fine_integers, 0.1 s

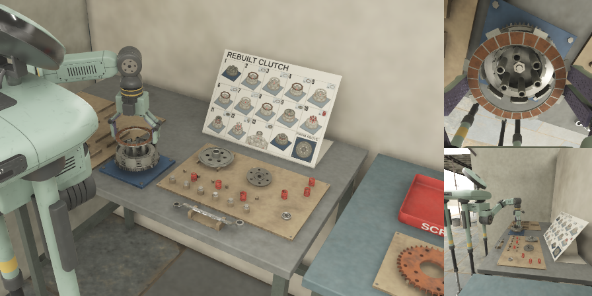R 550 99 99, 0 1 -100, 48 -88 -1, 118. Base. Camera -301 -855 856, 68 50 -53, 61 -79 3
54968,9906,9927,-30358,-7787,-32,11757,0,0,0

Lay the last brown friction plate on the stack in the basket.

55006,9617,9504,-30420,-7840,-22,11253,-3,1,0
